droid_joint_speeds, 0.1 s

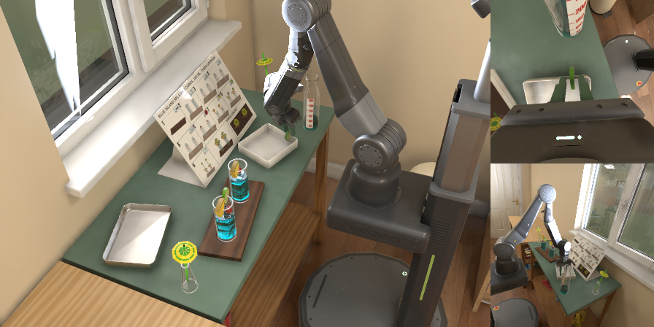R joints 13 41 113 -31 32 -55, 407 -197 59, -10 -26 -96, -94 34 0, 23. Torso joints 469. Base. Camera -104 1158 1220, 34 -66 -67, -91 -41 -6

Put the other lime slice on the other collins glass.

[0.02, 0.01, 0.00, 0.00, -0.04, -0.01, 0.79, 0.000, 0.000, 0.000, 0.00]
